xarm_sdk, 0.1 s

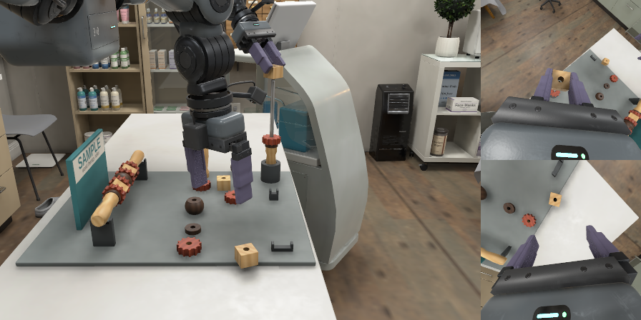R 358 -386 185, 9 0 -100, 71 -70 7, 94. L 475 35 312, 47 -57 -68, -77 -64 0, 33. Camera 384 -1022 476, 1 93 -36, 100 -1 0
right.set_servo_cartesian([358.1, -386.5, 184.9, 176.2, -3.8, 45.6])
right.set_gripper_position(850)
left.set_servo_cartesian([474.9, 35.0, 312.2, 180.0, -47.4, -50.2])
left.set_gripper_position(300)

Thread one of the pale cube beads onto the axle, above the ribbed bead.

left.set_servo_cartesian([474.9, 34.9, 306.2, 180.0, -47.4, -50.2])
left.set_gripper_position(0)
